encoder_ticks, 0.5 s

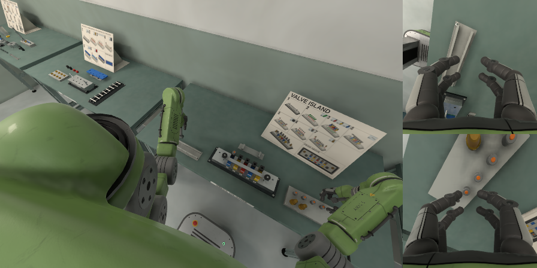R joints 25 3 41 62 130 135 65, 494 -388 66, 0 1 -100, 77 64 0, 26, tips 18 -21 146, 18 21 147, -18 20 146, -18 -21 147. L joints 28 -10 59 61 125 141 -62, 454 393 102, 0 0 -100, 93 36 0, 38, tips 18 27 147, 18 -27 147, -18 -27 147, -18 27 147. Torso joints 798. Base. Camera 95 36 783, 49 30 -82, 52 -86 0
2333,2084,2512,2753,3531,3580,2786,26,18,-21,146,18,21,147,-18,20,146,-18,-21,147,2363,1930,2723,2738,3471,3653,1347,38,18,27,147,18,-27,147,-18,-27,147,-18,27,147,798,0,0,2048

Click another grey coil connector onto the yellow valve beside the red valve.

2346,2092,2503,2735,3554,3540,2800,27,18,-22,147,18,21,147,-18,20,147,-18,-21,147,2362,1930,2723,2738,3471,3653,1347,38,18,27,147,18,-27,147,-18,-27,147,-18,26,147,798,0,0,2048
